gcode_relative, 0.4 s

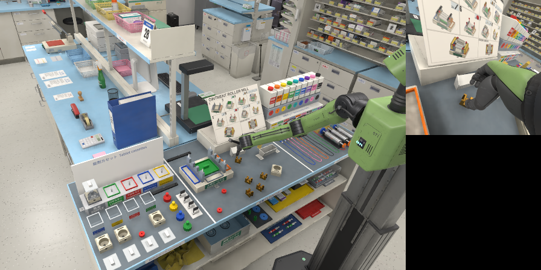R 304 -612 94, 8 -21 -97, -65 -75 12, 41, tips 15 19 124, 24 75 125, 6 75 126, -10 40 66. Base. Camera 1038 603 1209, -31 -75 -58, -94 34 5

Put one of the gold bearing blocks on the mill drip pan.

G91 G1 X2.5 Y0.7 Z-0.5 A0.0 B0.0 C0.0 S40.6
M100 (base) -4.1 0.0 -1.0
